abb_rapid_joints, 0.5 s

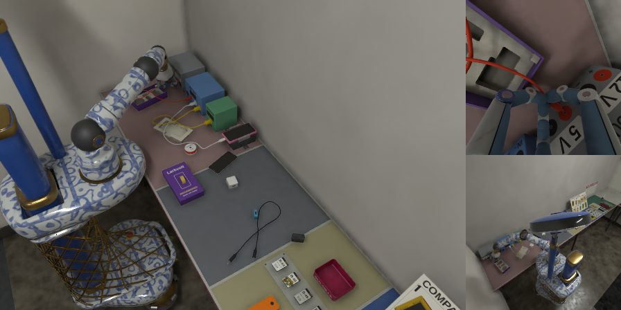R joints -25 72 45 60 -52 46 52, 532 500 33, 17 28 -95, 93 27 25, 0, tips 0 -2 132, 8 7 132, -8 4 131. Torso joints 550. Base. Camera 26 -1039 1180, 35 59 -73, 86 -51 0
MoveAbsJ [-24.8,72.2,45.1,59.8,-52.4,45.9,52.2], vmax, fine, tool0;
g_MoveTo 0.0;
Set_thumb [0.0,-2.2,131.5];
Set_index [8.2,7.2,132.0];
Set_middle [-7.6,4.3,131.1];
Set_torso [550.2];
Set_base [0.0,0.0,0.0];

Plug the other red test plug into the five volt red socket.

MoveAbsJ [-25.0,73.5,45.4,57.1,-51.9,46.8,50.4], vmax, fine, tool0;
g_MoveTo 5.4;
Set_thumb [0.0,11.1,120.2];
Set_index [-9.0,-5.6,115.7];
Set_middle [9.5,-5.6,115.9];
